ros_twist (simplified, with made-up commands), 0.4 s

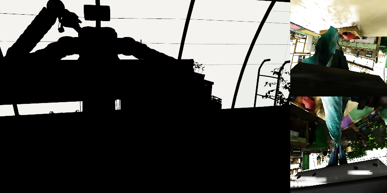R 726 -77 1357, 40 65 -65, -85 53 0, 5. L 673 74 993, 71 -57 -42, 63 77 2, 3. Base. Camera 1862 -8 1282, -95 22 -23, 22 98 1

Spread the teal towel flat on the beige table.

right_twist: {linear: {x: -0.025, y: -0.060, z: -0.018}, angular: {x: -0.04, y: 0.01, z: 0.29}}
right_gripper: {position: 0.007}
left_twist: {linear: {x: -0.033, y: 0.084, z: 0.068}, angular: {x: 0.32, y: 0.28, z: -0.38}}
left_gripper: {position: 0.000}
cmd_vel: {linear: {x: 0.000, y: 0.000}, angular: {z: 0.000}}
